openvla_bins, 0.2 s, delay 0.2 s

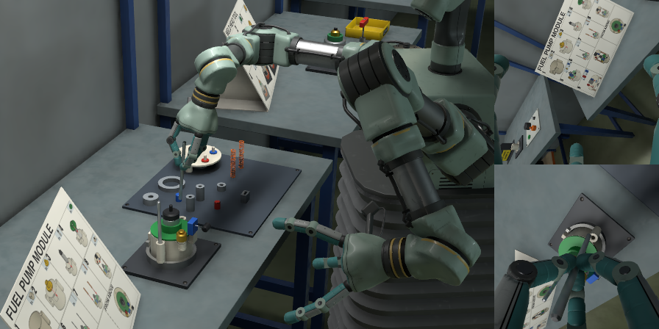R -145 -4 1881, -33 88 35, 91 39 -12, 2, tips 0 -9 145, 7 4 145, -9 5 146. L 81 162 1291, -86 15 48, 49 2 87, 142, tips 0 82 147, 71 -41 147, -71 -41 147. Base. Camera 1062, 2 -89 -46

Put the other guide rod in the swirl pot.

128 132 129 129 128 127 6 128 128 128 128 128 128 128 128 128 128 128 128 128 128 128 255 128 128 128 128 128 128 128 128 128 128 128 128
